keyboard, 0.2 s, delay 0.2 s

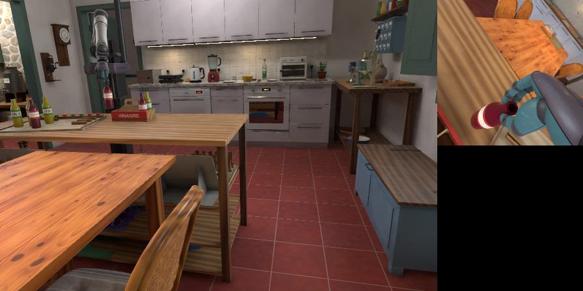R -713 107 1935, 1 100 -1, 21 -1 -98, 15, tips 14 29 124, 25 59 125, 5 61 125, -10 42 56, -22 41 51. Base. Camera 1190, -1 27 96, 100 4 0

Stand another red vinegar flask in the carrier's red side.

> d40 f2 w17 x15
